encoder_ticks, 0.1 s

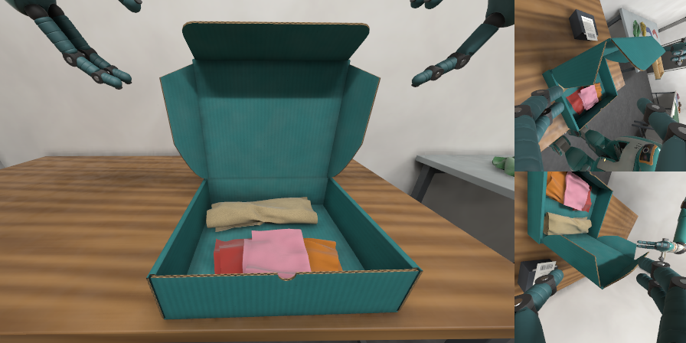R joints 102 85 -94 83 -16 68 72, 505 -247 1144, 10 83 -54, -39 53 75, 97, tips 0 -58 145, 12 57 147, -12 56 147. L joints 72 78 -45 95 -48 67 -77, 492 191 1139, 14 -77 -62, -37 -62 69, 97, tips 0 58 145, 12 -56 147, -12 -56 147. Torso joints 483. Base. Head 0 24. Camera 200 0 1073, 91 0 -40, 0 -100 0
3209,3015,975,2992,1871,2817,2866,97,0,-58,145,12,57,147,-12,56,147,2866,2940,1537,3131,1499,2812,1169,97,0,58,145,12,-56,147,-12,-56,147,483,0,0,2048,2048,2319

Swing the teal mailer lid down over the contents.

3227,2988,964,2959,1874,2820,2947,97,0,-58,145,12,57,147,-12,56,147,2909,2907,1514,3081,1491,2837,1240,97,0,58,145,12,-56,147,-12,-57,147,483,0,0,2048,2048,2319
